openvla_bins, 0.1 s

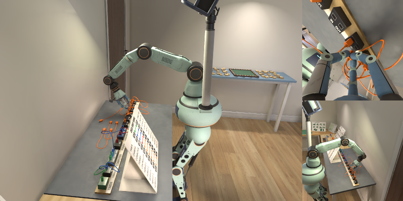R -183 53 1725, 51 83 21, -24 -10 97, 6, tips 0 -16 146, 2 1 143, -12 9 146. Base. Camera 843, 4 -91 -41

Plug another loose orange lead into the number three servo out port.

128 130 129 128 127 130 0 128 128 128 128 128 128 128 128 128 128 128 128
